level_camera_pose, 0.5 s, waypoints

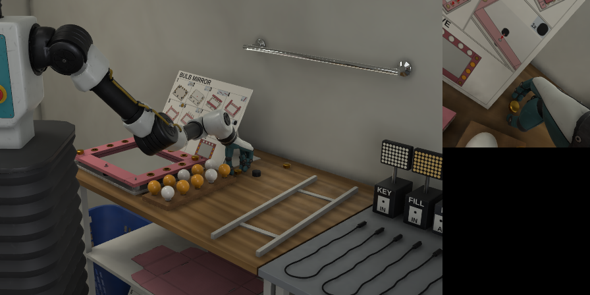R 50 763 1917, 0 100 0, 73 0 68, 38, tips 15 20 124, 24 73 126, 6 73 125, -10 40 66, -21 39 59. Base. Camera 779, 0 34 94, 100 1 0
R513691729500600500573500568038t500500500i500500500m500500500r500500500l500500500 B500500500

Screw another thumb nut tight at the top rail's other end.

R513691729500600500574500568024t500507500i500490499m500492500
